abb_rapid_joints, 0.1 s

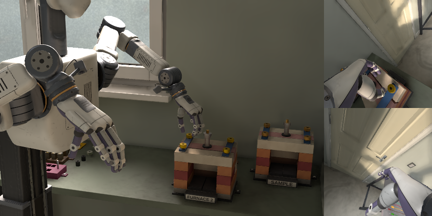R joints 99 89 -65 125 -92 88 -145, 420 -381 491, 0 0 -100, 100 0 0, 96, tips 15 -12 123, 21 106 124, 4 106 125, -13 107 122, -28 104 102. L joints 58 121 -85 132 89 -25 -3, 315 446 260, 0 0 -100, -97 24 0, 40, tips 15 -19 124, 24 -74 125, 6 -74 125, -10 -40 66, -21 -40 59. Torso joints 820. Base. Camera 929 -1181 896, -39 87 -30, 91 41 0
T_ROB_R: MoveAbsJ [99.1,89.3,-64.9,124.7,-91.9,87.9,-144.5], vmax, fine, tool0;
T_ROB_R: g_MoveTo 96.0;
T_ROB_R: Set_thumb [15.0,-12.0,123.1];
T_ROB_R: Set_index [21.1,105.7,124.2];
T_ROB_R: Set_middle [4.0,106.3,125.3];
T_ROB_R: Set_ring [-12.5,106.7,121.6];
T_ROB_R: Set_little [-28.1,104.4,102.2];
T_ROB_L: MoveAbsJ [57.8,120.9,-85.2,131.8,88.7,-25.1,-3.3], vmax, fine, tool0;
T_ROB_L: g_MoveTo 40.2;
T_ROB_L: Set_thumb [15.0,-19.1,124.2];
T_ROB_L: Set_index [24.1,-74.1,125.0];
T_ROB_L: Set_middle [6.4,-74.5,124.9];
T_ROB_L: Set_ring [-10.0,-40.2,65.8];
T_ROB_L: Set_little [-21.2,-39.6,59.3];
Set_torso [820.4];
Set_base [0.0,0.0,0.0];

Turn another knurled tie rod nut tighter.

T_ROB_R: MoveAbsJ [99.2,89.2,-64.8,124.6,-91.8,88.1,-144.5], vmax, fine, tool0;
T_ROB_R: Set_thumb [14.9,-12.0,123.1];
T_ROB_L: MoveAbsJ [60.3,123.5,-89.5,136.7,67.6,-25.8,22.6], vmax, fine, tool0;
T_ROB_L: g_MoveTo 40.6;
T_ROB_L: Set_thumb [15.7,-18.5,124.2];
T_ROB_L: Set_index [24.1,-74.1,124.9];
T_ROB_L: Set_middle [5.9,-74.9,124.9];
T_ROB_L: Set_ring [-10.1,-40.3,65.6];
T_ROB_L: Set_little [-21.1,-39.0,59.8];
Set_torso [819.2];
